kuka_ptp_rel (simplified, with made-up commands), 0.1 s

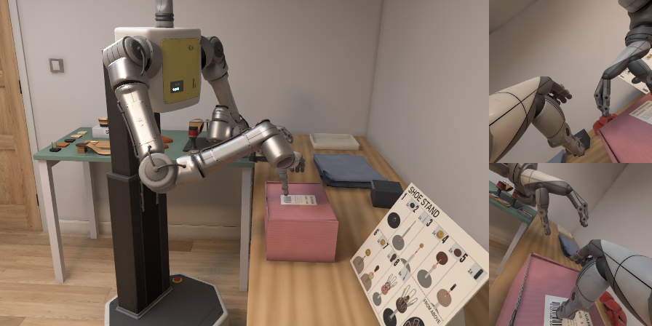R joints 29 23 -29 102 81 -73 -49, 552 0 187, -2 37 -93, -7 93 37, 100, tips 10 -5 133, 25 111 135, 6 112 135, -11 113 131. L joints 10 23 -61 138 112 94 -121, 470 95 254, 74 25 -62, -60 -17 -78, 94, tips 10 4 134, 25 -106 136, 6 -106 136, -11 -107 132. Torso joints 883. Base. Camera 1015 -1222 693, -43 84 -33, 88 47 2

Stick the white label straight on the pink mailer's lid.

R: PTP_REL {A1 0.88, A2 1.09, A3 1.17, A4 0.15, A5 1.51, A6 -1.00, A7 0.33}
R: GRIP(103.7)
R: SET_thumb({thumb_x -0.1, thumb_y -1.7, thumb_z -0.1})
L: PTP_REL {A1 -0.02, A2 0.01, A3 -0.04, A4 0.03, A5 -0.05, A6 0.01, A7 0.00}
L: GRIP(103.5)
L: SET_index({index_x 0.0, index_y -2.5, index_z -1.2})
